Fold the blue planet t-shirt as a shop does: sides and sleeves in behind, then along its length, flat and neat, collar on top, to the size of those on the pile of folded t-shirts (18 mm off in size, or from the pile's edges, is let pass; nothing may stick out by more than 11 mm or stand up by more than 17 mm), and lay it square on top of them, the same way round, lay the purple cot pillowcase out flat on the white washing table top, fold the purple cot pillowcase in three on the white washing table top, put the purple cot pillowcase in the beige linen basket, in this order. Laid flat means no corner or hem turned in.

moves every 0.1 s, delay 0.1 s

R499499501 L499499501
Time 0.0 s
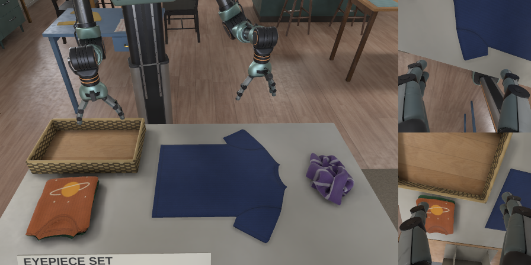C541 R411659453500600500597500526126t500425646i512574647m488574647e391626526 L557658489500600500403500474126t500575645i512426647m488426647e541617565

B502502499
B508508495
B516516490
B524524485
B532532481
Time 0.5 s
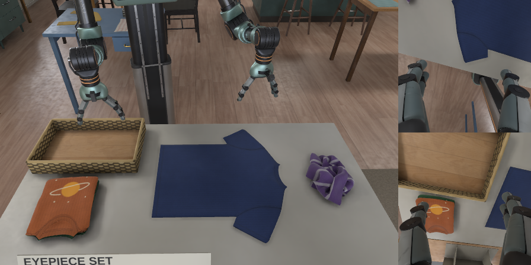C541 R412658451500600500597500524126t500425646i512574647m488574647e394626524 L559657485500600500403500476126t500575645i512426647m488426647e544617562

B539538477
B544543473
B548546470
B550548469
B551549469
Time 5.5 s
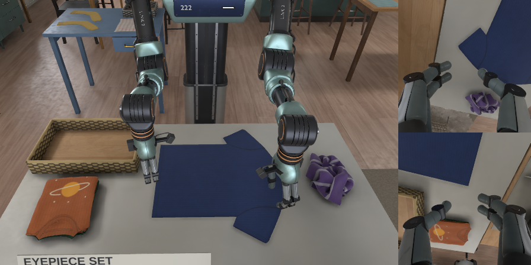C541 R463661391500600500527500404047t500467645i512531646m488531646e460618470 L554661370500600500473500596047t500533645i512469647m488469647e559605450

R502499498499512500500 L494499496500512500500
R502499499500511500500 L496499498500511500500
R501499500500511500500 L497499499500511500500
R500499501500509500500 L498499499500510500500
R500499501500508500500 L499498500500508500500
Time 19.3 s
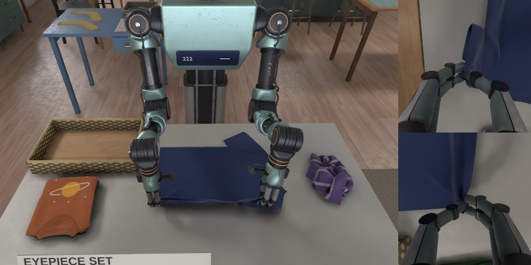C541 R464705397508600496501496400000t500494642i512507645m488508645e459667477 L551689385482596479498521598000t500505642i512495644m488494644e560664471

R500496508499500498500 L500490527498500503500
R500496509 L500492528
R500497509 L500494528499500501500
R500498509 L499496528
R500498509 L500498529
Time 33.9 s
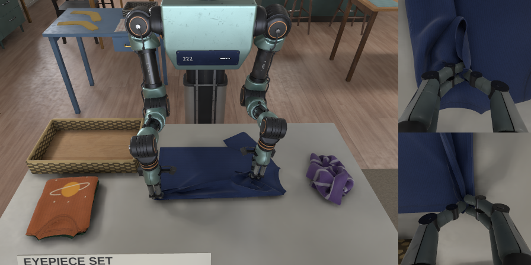C541 R463710409510599500500500400000t500494642i512507645m488508645e458670486 L552710430485599500499500600000t500505642i512495644m488494644e557672507

L500500505
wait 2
L500499501
hold
L500498501
R500498501 L500494498498500500500
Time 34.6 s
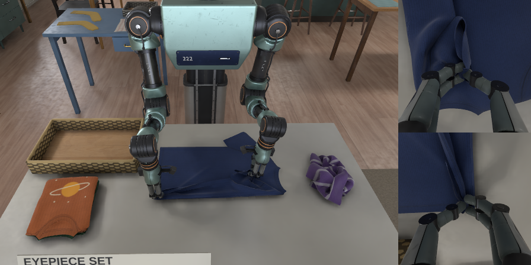C541 R463710409510599500500500400000t500494642i512507645m488508645e458670486 L552710432484599500499500600000t500505642i512495644m488494644e558672509

R500497500499500500500 L500488494497500501500
R500497499 L500484491496500501500
R500497499 L500483490496500501500
R500496498 L500483490495500501500
R500495498 L500482489495499501500
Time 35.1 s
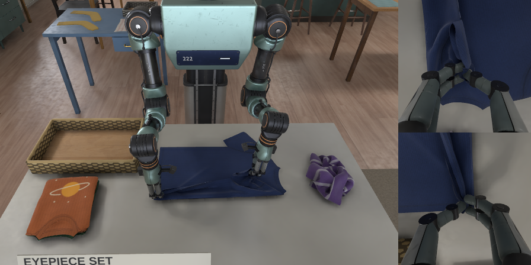C541 R463709408510599500501500400000t500494642i512507645m488508645e458670486 L552703428483598494499506600000t500505642i512495644m488494644e558672507

R500495498499500500500 L500480488495499501500
R500496498 L500479487494499501500
R500496497 L500479486494500501500
R500495497499500500500 L500477485494500501500
R500494497 L500476485494499500500
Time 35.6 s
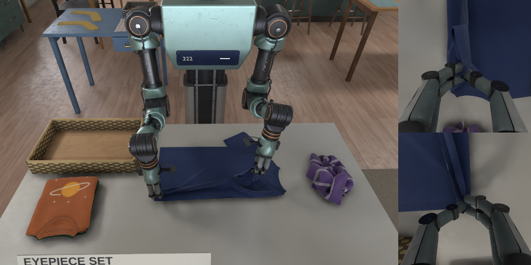C541 R463707406510599499501499400000t500494642i512507645m488508645e458669484 L552693421481597484498515599000t500505642i512495644m488494644e559672502

R501494497499500500500 L499474484493499500500
R501493496498500500500 L499473483493499500500
R501494496 L500473483493500500500
R501494495498500500500 L500475482492499500500
R500495495 L499480481493499500500
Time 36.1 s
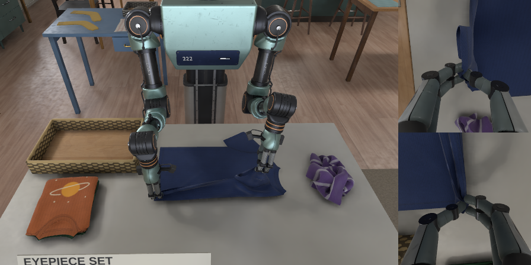C541 R464704404510599496501496400000t500494642i512507645m488508645e458669483 L552681412481594473497527596000t500505642i512495644m488494644e558671493

R500497495 L499488480
R500499495 L499496478499500499500
R500500494 L500504476502500497500
R500501494500500501500 L499509475505500497500
R500502495 L499512475506500497500
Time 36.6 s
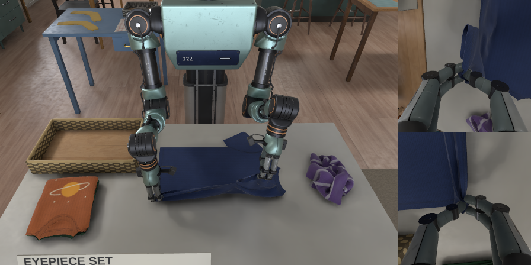C541 R464704401510599496501496400000t500494642i512507645m488508645e458668480 L552678400484594471497529596000t500505642i512495644m488494644e557669483

R500502495501500501500 L499513476505500497500
R500502495 L500514477505500497500
R500502495500500501500 L499515479505500497500
R500503496500500501500 L499516479505500497500
R501503496500500502500 L499517481505500497500
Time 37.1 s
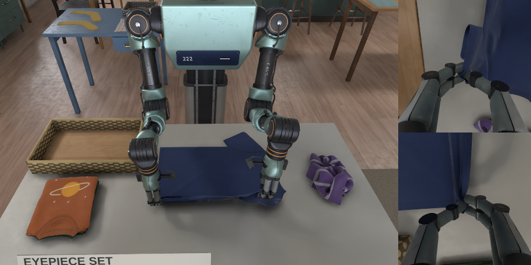C541 R464705398508600497501497400000t500494642i512507645m488508645e458667477 L551686387488597481498519598000t500505642i512496644m488494644e556664471

R500503496 L499519481505500497500
R501503496501500501500 L500519483504500497500
R500503496501500501500 L500519485504500497500
R500503497501500502500 L499518486504500497500
R500503498 L499516488504500498500
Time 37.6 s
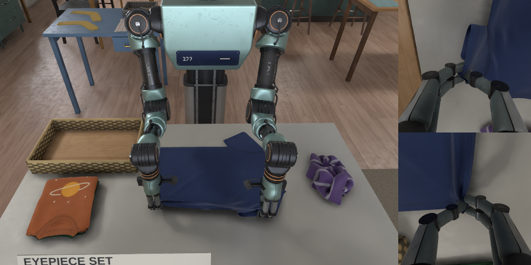C541 R464708395506600498501498400000t500494642i512507645m488508645e459666475 L551696378494599490499510599000t500505642i512496644m488494644e557659462

R500502498 L499515489503500498500
R500502498500500501500 L500514491502500498500
R500502498 L500513492502500499500
R500502498501500501500 L500512492502500499500
R500502499 L500512493502500498500
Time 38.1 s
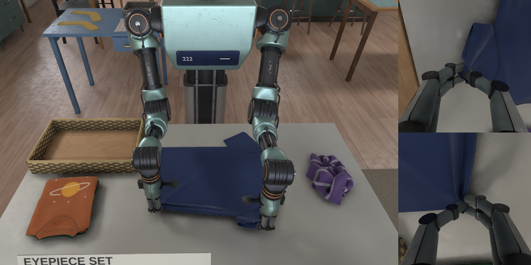C541 R464709394504600499501499400000t500494642i512507645m488508645e460665473 L551704373497600496499504600000t500505642i512496644m488494644e557654455

R500502499500500501500 L500511494502500498500
R500502499500500501500 L500509496502500499500
R500502500 L500508497
R500501500500501501500 L500506498501500499500
L500503499
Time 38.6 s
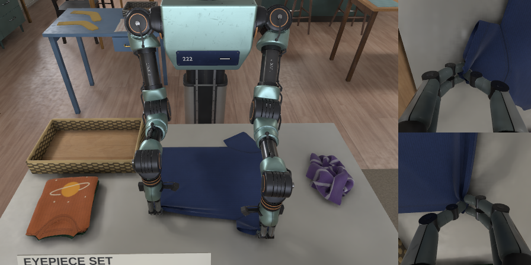C541 R464711393502600500501500400000t500494642i512507645m488508645e460664472 L551710370499600499499501600000t500505642i512496644m488494644e557650450

hold
L500499501
hold
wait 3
R500498501 L500495505499500501500
R500497502 L500491509498500502500
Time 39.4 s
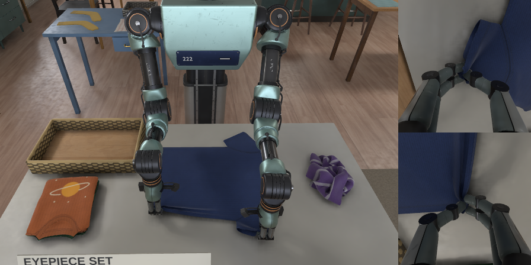C541 R464711393502600500500500400000t500494642i512507645m488508645e460664472 L551711369500600500499500600000t500505642i512496644m488494644e557649449

R500496503 L501488512498500502500
R500496504500500499500 L501487514498500502500
R500496504 L501486514497500502500
R500496504499500499500 L500486515497500502500
R500495504 L500485516497500503500
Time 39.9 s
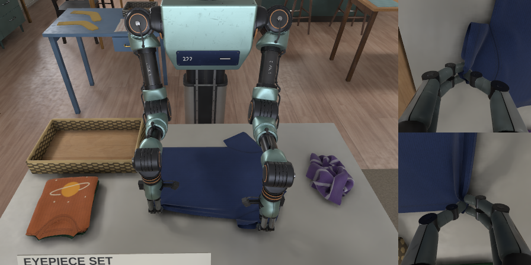C541 R464710394503600500500500400000t500494642i512507645m488508645e460665472 L551705375496600496499504600000t500505642i512496644m488494644e557655457

R500495504499500499500 L500484517497500503500
R500495504 L501484517497500503500
R499496505500500499500 L501484518496500503500
R499496505500500498500 L501483519496500503500
R499495506499500498500 L501483520496500503500
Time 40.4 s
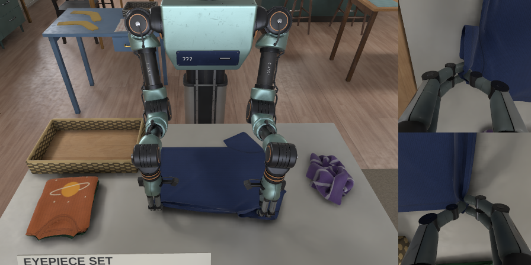C541 R464708395504600499500499400000t500494642i512507645m488508645e460665474 L551698383491599489499511599000t500505642i512496644m488494644e557661466

R500495507 L501481520496500503500
R500495507499500499500 L501480521496500503500
R501495507498500498500 L501480522496500503500
R500496507498500498500 L501482522496500502500
R500497507499500498500 L501484522496500502500
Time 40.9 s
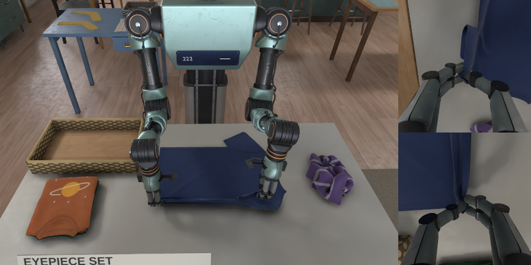C541 R464706398507600497500497400000t500494642i512507645m488508645e459667477 L551688393486597481498518598000t500505642i512496644m488494644e558666475

R500497507499500498500 L501488520496500502500
R500498506 L501494520498500502500
R500499505500500499500 L501500519500500502500
R500500504 L501505517502500501500
R500501504 L501508516503500501500
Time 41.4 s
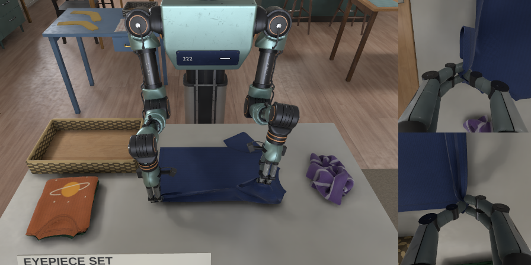C541 R464705401510599495500495400000t500494642i512507645m488508645e458668480 L552684403482596477497523597000t500505642i512496644m488494644e559669484

R500501504 L500511515503500501500
R500501504501500500500 L500512516503501501500
R500502504 L500513516503501501500
R500502504 L501512515503500500500
R500502504 L501512515503500500500
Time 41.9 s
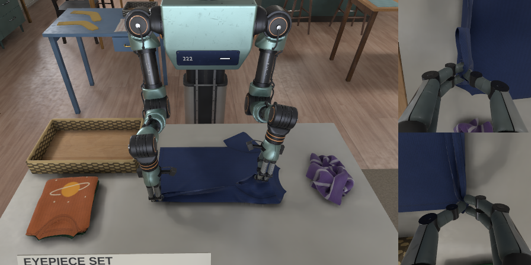C541 R464706402510599496500496400000t500494642i512507645m488508645e458668482 L552689410481596481498519598000t500505642i512496644m488494644e560671491

R500501504501500500500 L500512514503500500500
R500502504 L500512514503500499500
R500502504 L500513514504500499500
R500502504 L500512513503501499500
R501501504 L500511513503501500500
